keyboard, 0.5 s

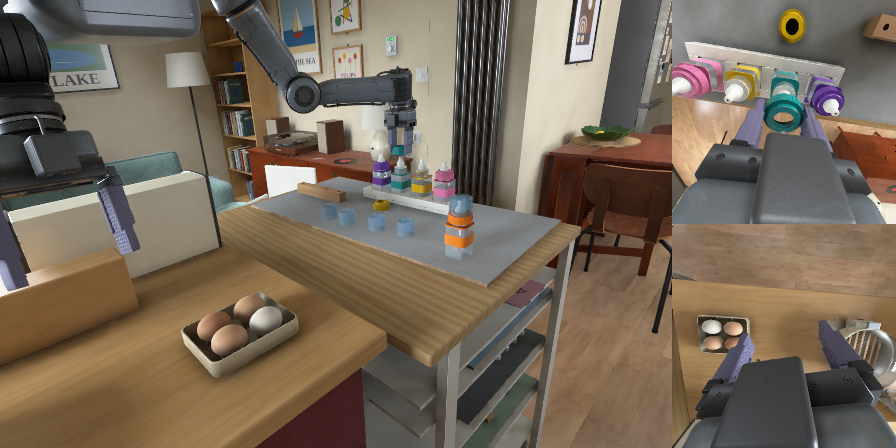R -274 157 351, 23 94 -25, -55 -9 -83, 94. L 193 253 1261, 0 100 0, -67 0 74, 52. Base. Camera 436, -3 37 93, 100 7 0

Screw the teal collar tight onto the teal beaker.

L> a2 f28 s1 i6 l6 x7
